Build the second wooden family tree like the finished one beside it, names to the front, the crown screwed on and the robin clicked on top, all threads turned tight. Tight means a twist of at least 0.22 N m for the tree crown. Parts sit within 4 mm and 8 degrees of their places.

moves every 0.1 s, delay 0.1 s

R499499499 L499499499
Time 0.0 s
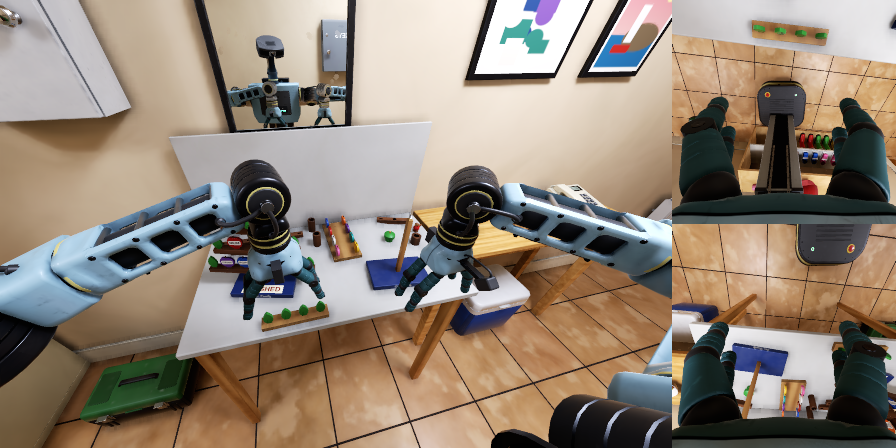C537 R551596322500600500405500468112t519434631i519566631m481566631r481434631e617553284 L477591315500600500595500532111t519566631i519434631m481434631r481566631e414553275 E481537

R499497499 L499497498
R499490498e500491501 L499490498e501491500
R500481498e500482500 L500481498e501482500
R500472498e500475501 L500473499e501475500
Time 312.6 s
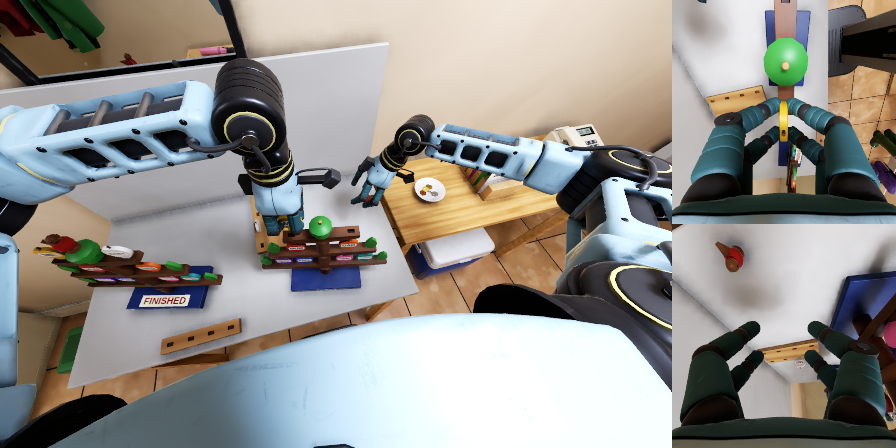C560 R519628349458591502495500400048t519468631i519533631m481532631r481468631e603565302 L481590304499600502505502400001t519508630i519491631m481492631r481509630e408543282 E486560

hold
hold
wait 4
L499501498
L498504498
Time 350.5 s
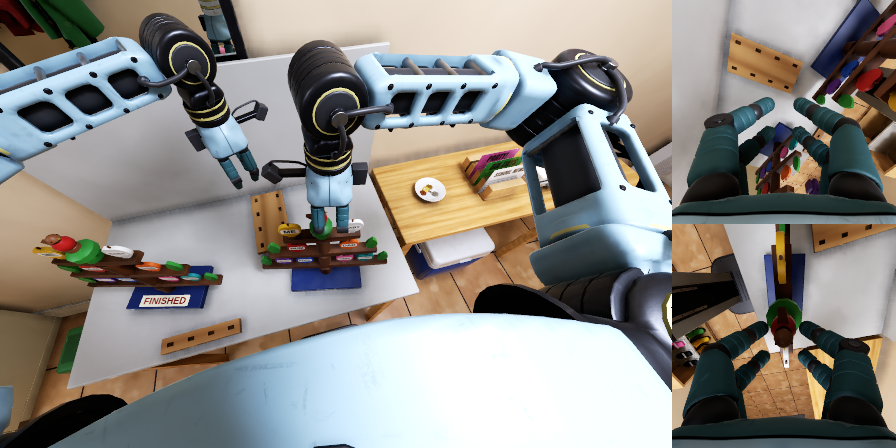C560 R500587304500600499496501600029t519477631i519522631m481523631r481477631e574544319 L452591332500600500559500419018t519517631i519483631m481482631r481517631e401539276 E486560

Ri500497500
Rt500505499i500491497m500492498r500508498
Rt500513494i500478490m500480491r500520491
Rt500515494i500475489m500478490r500522490
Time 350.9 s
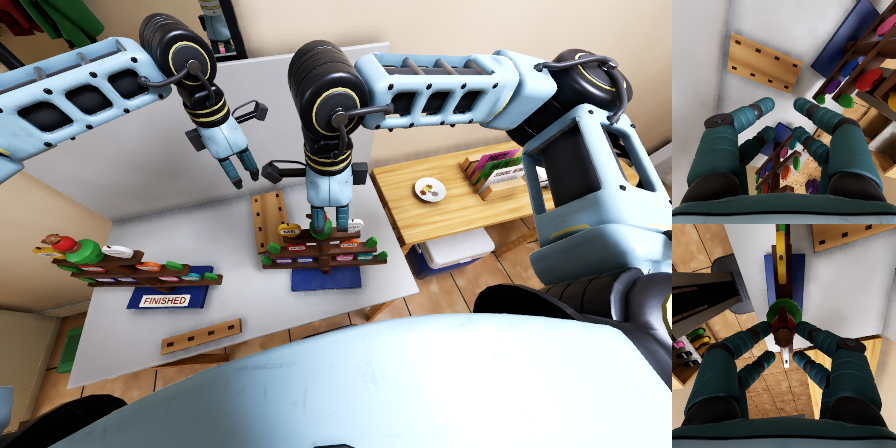C560 R500587304500600499496501600022t519481631i519519631m481515630r481485630e574544319 L452591332500600500559500419018t519517631i519483631m481482631r481517631e401539276 E486560

Rt500510496i500481492m500490495r500510495
R500497499t499507497i500485494m500499500r500500501
Rt499505498i500489496m500503501r500497501
Rt500505499i500490497m500504502r500496502
R501497498i500491497r500496501
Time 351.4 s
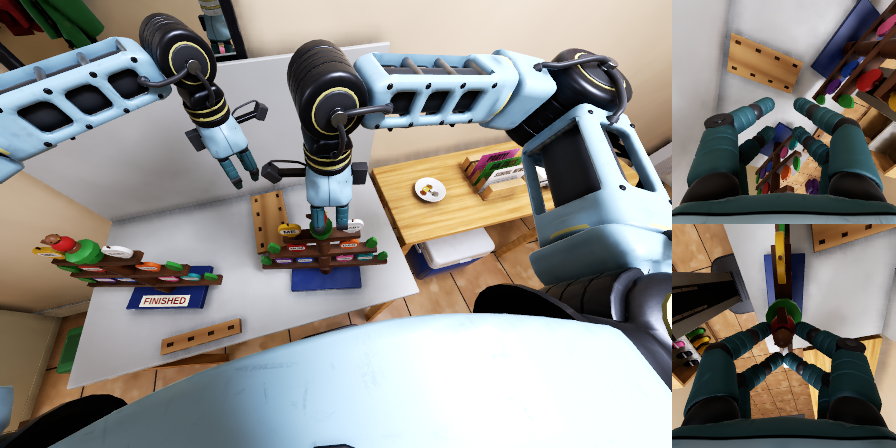C560 R500587304500600499496501600021t518480630i519518630m481508627r481491627e574544319 L452591332500600500559500419018t519517631i519483631m481482631r481517631e401539276 E486560

Rt500506498i500490497r500498501
hold
Rt500508498i500488497m500498500r500502500
Rt500507498m500499500
hold
Rt500505499i500490497m500502501r500498501
Rt500504500i500493498m500504502r500496502
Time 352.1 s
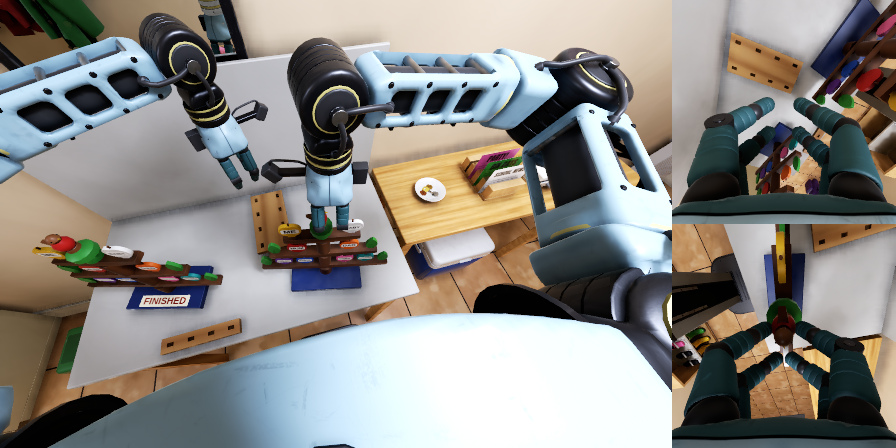C560 R500587304500600499496501600021t519481630i519518631m481509628r481491628e574544319 L452591332500600500559500419018t519517631i519483631m481482631r481517631e401539276 E486560

Rt500503500i500494498m500505502r500494502
Rt500502500i500495499m500505502r500494502
Ri500496498m500505501
Rt500501499i500497499r500496501
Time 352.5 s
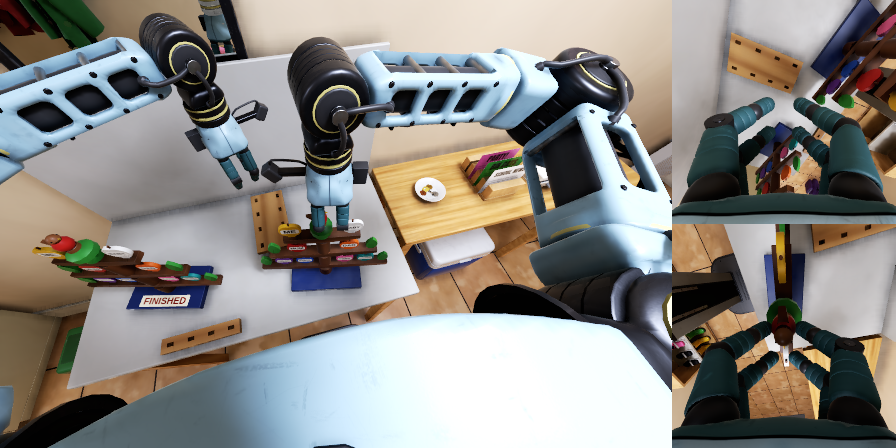C560 R500587304500600499496501600023t519480631i519519631m481514630r481485630e574544319 L452591332500600500559500419018t519517631i519483631m481482631r481517631e401539276 E486560

Rm500503501
hold
Rt500502500i500495499m500499500r500501500
Rt500505498i500491497m500495498r500505498
Rt500506498i500490497m500494498r500506498
Rt500505499r500504499
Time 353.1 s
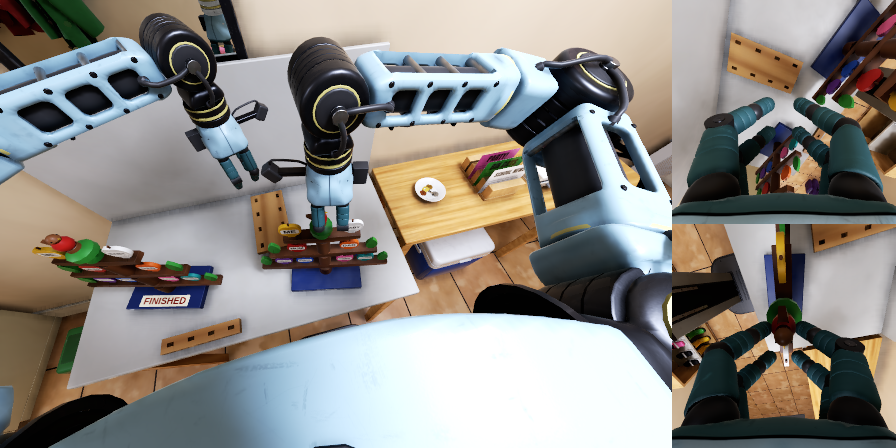C560 R500587304500600499496501600022t519480631i519519631m481516630r481484630e574544319 L452591332500600500559500419018t519517631i519483631m481482631r481517631e401539276 E486560

Ri500492498m500499500r500501500
Rt500504500r500499501
Rt500502499i499495498m500503501r500497501
Rt500502499m500504501r500496501
Ri499496499m500504501
Rt500501500m500503501r500497501
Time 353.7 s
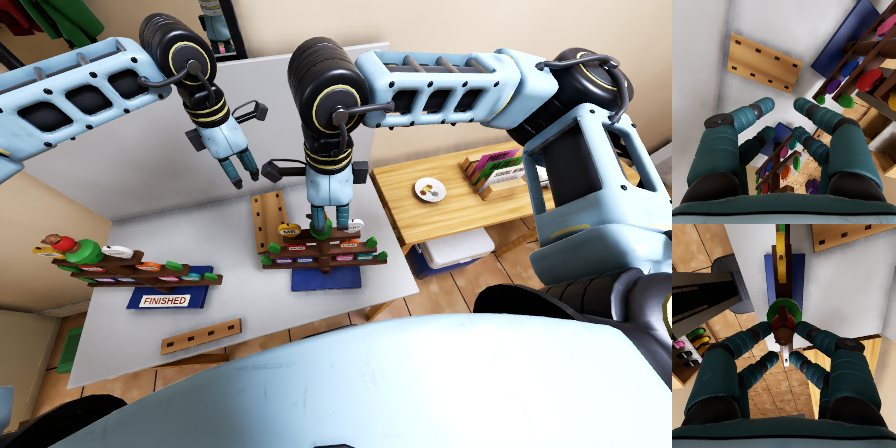C560 R500587304500600499496501600022t519480631i519519631m481514630r481485630e574544319 L452591332500600500559500419018t519517631i519483631m481482631r481517631e401539276 E486560

Rt500502500i499495499r500499501
Rt500503499i499493498m500499500r500501500
Ri499494498
Rm500499500r500501500
Rt500501500i499497499m500501500r500499500
Ri500499500m500501500r500499500
Rt500499500i500501500m500502500r500498500
Rt500497500i500503500m500503500r500497500
Rt500495500i500505500m500505500r500495500
R501500499t500494500i500506500m500508501r500492501
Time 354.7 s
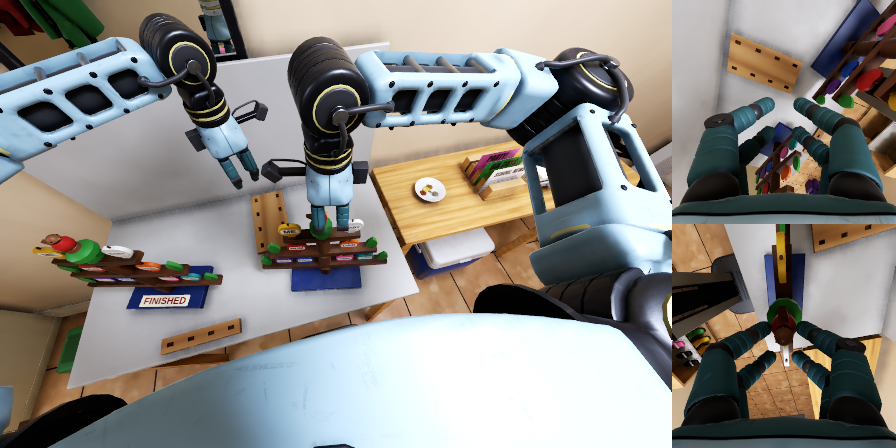C560 R500587304500600499496501600025t519479631i519521632m481517630r481483630e574544319 L452591332500600500559500419018t519517631i519483631m481482631r481517631e401539276 E486560

Rt500496500m500507501
hold
R500499499m500503500r500497500
R500496499
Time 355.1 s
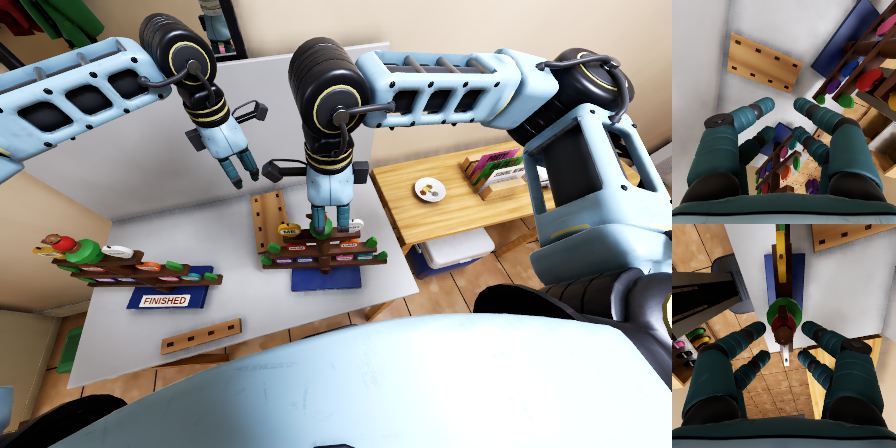C560 R500587304500600499496501600037t519474631i519526632m481525631r481475631e574544319 L452591332500600500559500419018t519517631i519483631m481482631r481517631e401539276 E486560

R501492499
R502487499
R504481499t500495500i500505500m500506500r500494500
R509476501t500488500i500511500m500512500r500488500e508488497
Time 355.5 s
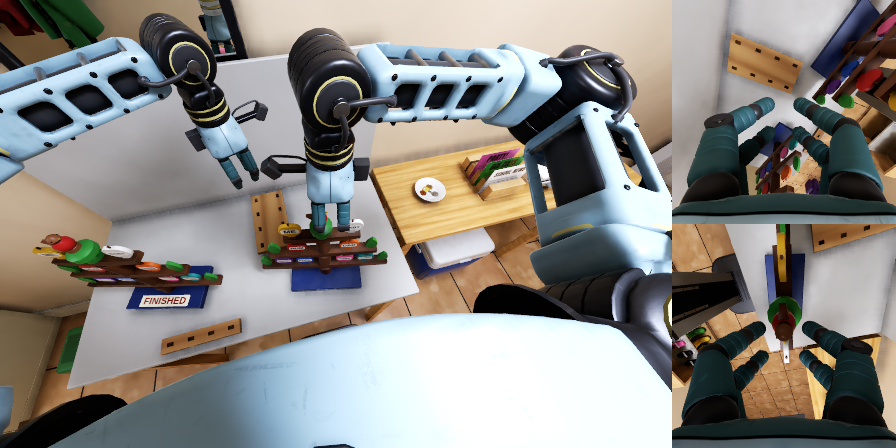C560 R500584304500600499496501600037t519473631i519527632m481526631r481474631e574542318 L452591332500600500559500419018t519517631i519483631m481482631r481517631e401539276 E486560

R517474503e515487494
R526474505
R533477507t500498500e531489487
R535480507e534487484
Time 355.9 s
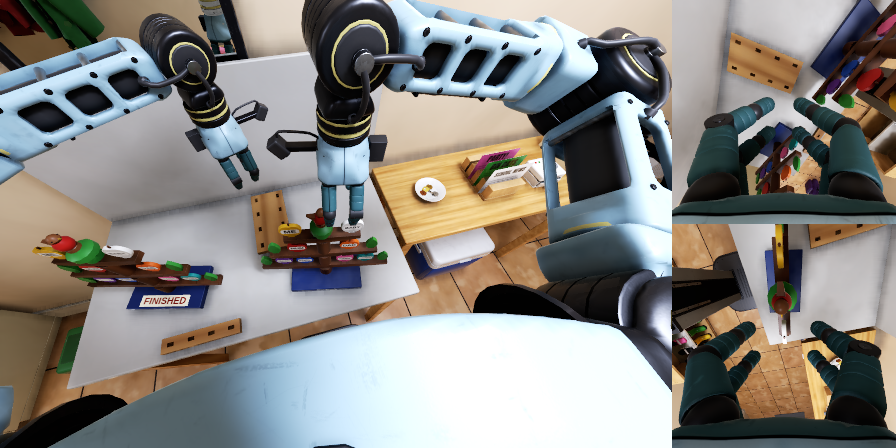C560 R505576306499600499496501600058t519462631i519536632m481536631r481463631e579539317 L453591332500600500559500419018t519517631i519483631m481482631r481517631e401539276 E486560

R533485507
R526489505
R518493503
R509496501
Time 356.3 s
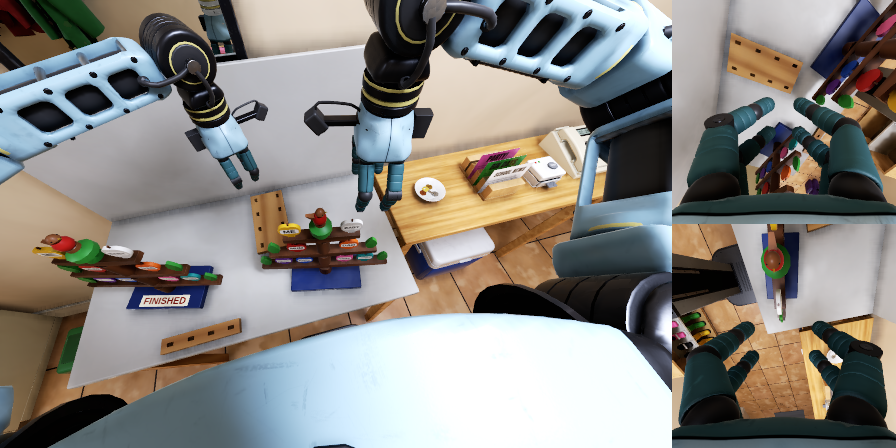C560 R517569309499600499496501600059t519462631i519537632m481537631r481462631e592536311 L452591332500600500559500419018t519517631i519483631m481482631r481517631e400539276 E486560

hold
hold
hold
hold
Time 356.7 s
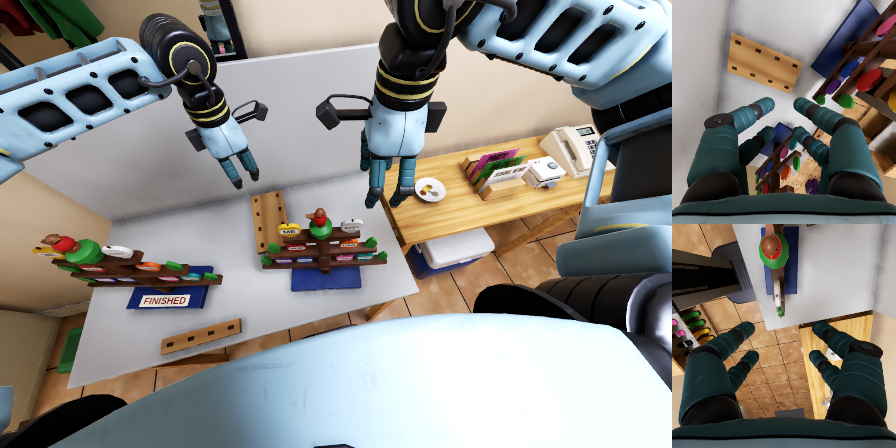C560 R519569309499600498496501600059t519462631i519537632m481537631r481462631e592536310 L452591332500600500559500419018t519517631i519483631m481482631r481517631e401539276 E486560

hold
hold
hold
hold
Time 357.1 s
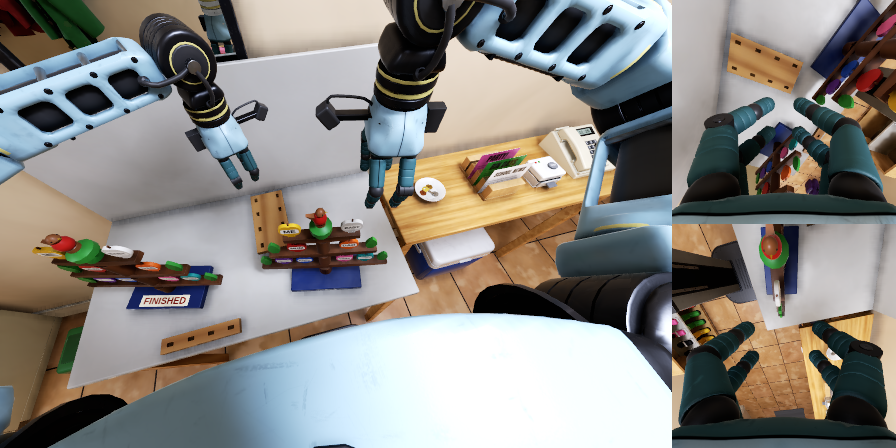C560 R519569309500600499496501600059t519462631i519537632m481537631r481462631e592536310 L452591332500600500559500419018t519517631i519483631m481482631r481517631e401539276 E486560

hold
hold
hold
hold
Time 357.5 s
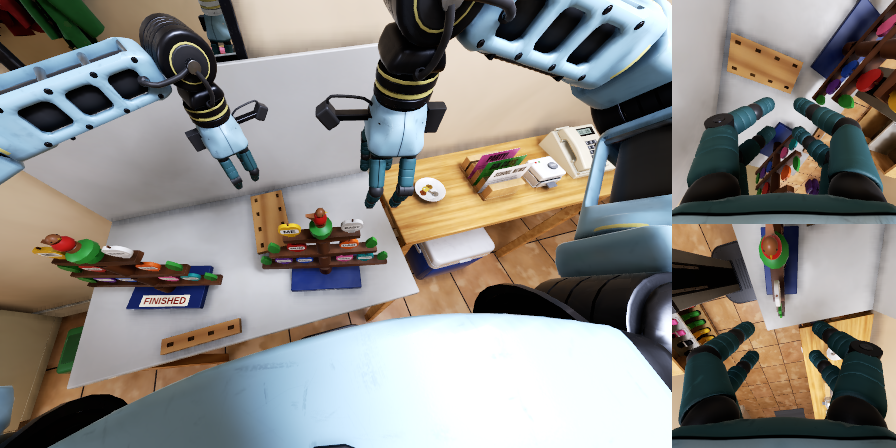C560 R519569309500600499496501600059t519462631i519537632m481537631r481462631e592536310 L452591332500600500559500419018t519517631i519483631m481482631r481517631e401539276 E486560

done
